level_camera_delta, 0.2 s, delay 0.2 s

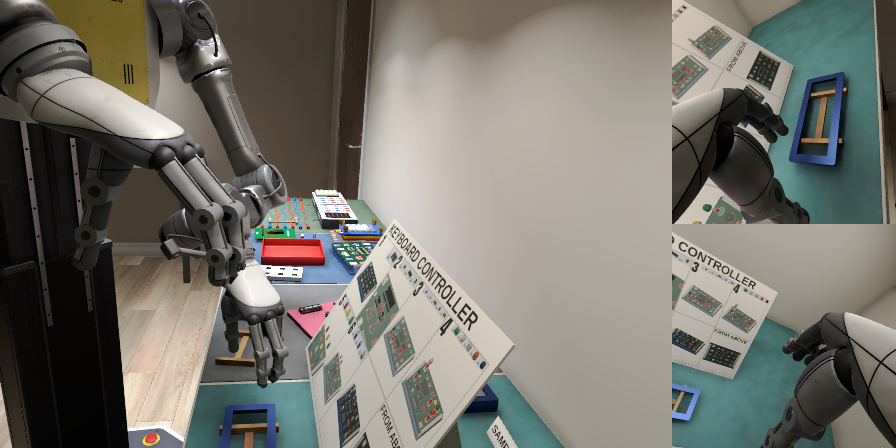R -137 137 348, 5 100 0, 99 -5 -14, 104, tips 9 -10 133, 25 112 135, 7 113 135, -11 113 131. L -111 398 602, 0 100 -1, -69 1 72, 85, tips 10 -1 134, 25 -101 136, 7 -102 135, -11 -43 71. Base. Camera 480, 2 28 96, 100 -6 0

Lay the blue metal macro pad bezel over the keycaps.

R500500500 L510501427501428498501t500501500i500500500m500500500r500500500 B500500500
